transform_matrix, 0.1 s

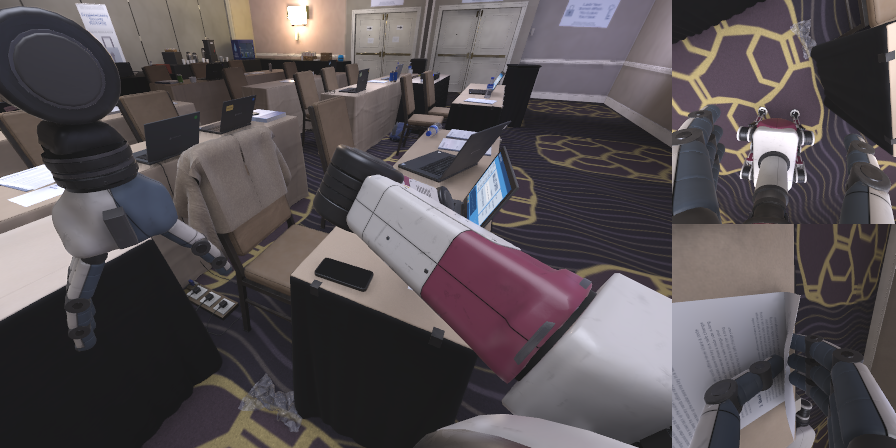R 402 -619 18, -50 -27 -82, -73 -38 57, 2, tips 0 -9 142, 23 12 146, 0 11 145, -23 11 145. L 531 -22 269, 0 0 -100, 0 -100 0, 126, tips 0 76 145, 23 -74 147, 0 -74 147, -23 -74 147. Camera 219 -53 519, 67 -50 -55, -60 -80 0
right matrix: 0.469 -0.728 -0.500 0.402 -0.883 -0.385 -0.269 -0.619 0.003 0.568 -0.823 0.018; gripper: 0.002; thumb: 0.000 -0.009 0.142; index: 0.023 0.012 0.146; middle: 0.000 0.011 0.145; ring: -0.023 0.011 0.145
left matrix: 1.000 0.001 0.001 0.531 0.001 -1.000 0.000 -0.022 0.001 0.000 -1.000 0.269; gripper: 0.126; thumb: 0.000 0.076 0.145; index: 0.023 -0.074 0.147; middle: 0.000 -0.074 0.147; ring: -0.023 -0.074 0.147

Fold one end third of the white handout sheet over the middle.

right matrix: 0.469 -0.795 -0.386 0.396 -0.883 -0.422 -0.204 -0.622 -0.001 0.436 -0.900 0.018; gripper: 0.018; thumb: 0.000 -0.019 0.145; index: 0.023 0.017 0.146; middle: 0.000 0.017 0.147; ring: -0.023 0.017 0.146
